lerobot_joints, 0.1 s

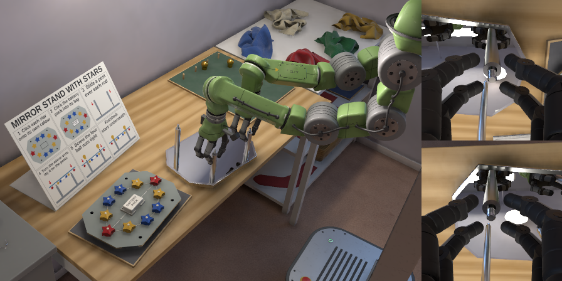R joints -42 30 25 44 137 124 95, 487 172 104, -1 -1 -100, 10 99 -1, 27, tips 18 -22 146, 18 21 147, -18 19 146, -18 -18 146. L joints 18 -4 58 49 135 128 21, 519 339 103, 2 0 -100, 10 100 1, 27, tips 18 21 146, 18 -21 146, -18 -18 145, -18 18 145. Torso joints 729. Base. Camera -71 1410 1172, 37 -67 -64, -84 -54 8
{"right_j1.pos": -42.3, "right_j2.pos": 29.8, "right_j3.pos": 25.2, "right_j4.pos": 44.4, "right_j5.pos": 136.7, "right_j6.pos": 124.0, "right_j7.pos": 94.8, "right_grip.pos": 22, "right_thumb_x.pos": 18.2, "right_thumb_y.pos": -21.9, "right_thumb_z.pos": 146.4, "right_index_x.pos": 18.4, "right_index_y.pos": 21.4, "right_index_z.pos": 146.6, "right_middle_x.pos": -18.4, "right_middle_y.pos": 18.6, "right_middle_z.pos": 146.1, "right_ring_x.pos": -18.4, "right_ring_y.pos": -18.5, "right_ring_z.pos": 146.0, "left_j1.pos": 17.9, "left_j2.pos": -3.6, "left_j3.pos": 58.4, "left_j4.pos": 48.7, "left_j5.pos": 134.7, "left_j6.pos": 127.6, "left_j7.pos": 21.1, "left_grip.pos": 21, "left_thumb_x.pos": 18.5, "left_thumb_y.pos": 21.2, "left_thumb_z.pos": 146.4, "left_index_x.pos": 18.4, "left_index_y.pos": -21.4, "left_index_z.pos": 146.3, "left_middle_x.pos": -18.4, "left_middle_y.pos": -17.6, "left_middle_z.pos": 144.9, "left_ring_x.pos": -18.4, "left_ring_y.pos": 18.0, "left_ring_z.pos": 145.2, "t1.pos": 729.4, "forward.pos": 0.0, "left.pos": 0.0, "turn_left.pos": 0.0}

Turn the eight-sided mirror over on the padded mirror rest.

{"right_j1.pos": -42.3, "right_j2.pos": 29.7, "right_j3.pos": 26.0, "right_j4.pos": 44.4, "right_j5.pos": 136.1, "right_j6.pos": 125.1, "right_j7.pos": 94.1, "right_grip.pos": 22, "right_thumb_x.pos": 18.2, "right_thumb_y.pos": -22.5, "right_thumb_z.pos": 146.4, "right_index_x.pos": 18.4, "right_index_y.pos": 22.1, "right_index_z.pos": 146.5, "right_middle_x.pos": -18.4, "right_middle_y.pos": 21.2, "right_middle_z.pos": 146.5, "right_ring_x.pos": -18.4, "right_ring_y.pos": -21.1, "right_ring_z.pos": 146.6, "left_j1.pos": 17.9, "left_j2.pos": -3.7, "left_j3.pos": 59.1, "left_j4.pos": 48.6, "left_j5.pos": 134.2, "left_j6.pos": 128.5, "left_j7.pos": 20.5, "left_grip.pos": 22, "left_thumb_x.pos": 18.5, "left_thumb_y.pos": 21.5, "left_thumb_z.pos": 146.3, "left_index_x.pos": 18.4, "left_index_y.pos": -21.9, "left_index_z.pos": 146.3, "left_middle_x.pos": -18.4, "left_middle_y.pos": -20.5, "left_middle_z.pos": 145.6, "left_ring_x.pos": -18.4, "left_ring_y.pos": 21.2, "left_ring_z.pos": 146.1, "t1.pos": 729.6, "forward.pos": 0.2, "left.pos": 0.0, "turn_left.pos": 0.0}
